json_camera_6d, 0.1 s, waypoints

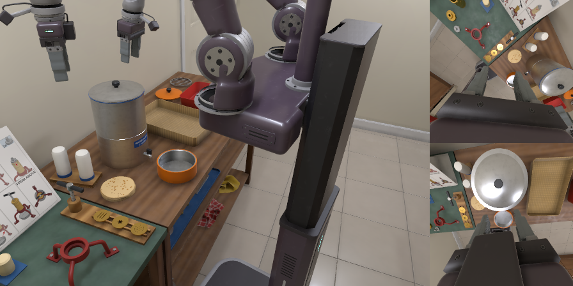R -291 -300 1146, -20 80 57, 31 -50 81, 55. L -373 -176 813, -3 84 54, -28 -53 80, 56. Base. Camera 1579, 3 -84 -54
{"right": {"position": [-0.291, -0.300, 1.146], "rotation": [-0.929, -0.336, 0.154, 0.314, -0.498, 0.808], "gripper": 0.055}, "left": {"position": [-0.373, -0.176, 0.813], "rotation": [-0.959, 0.125, -0.253, -0.281, -0.526, 0.803], "gripper": 0.056}, "base": [0.000, 0.000, 0.000]}

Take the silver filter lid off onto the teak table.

{"right": {"position": [-0.354, -0.276, 1.180], "rotation": [-0.928, -0.347, 0.135, 0.306, -0.501, 0.810], "gripper": 0.048}, "left": {"position": [-0.372, -0.175, 0.812], "rotation": [-0.993, 0.036, -0.116, -0.117, -0.547, 0.829], "gripper": 0.056}, "base": [0.000, 0.000, 0.000]}
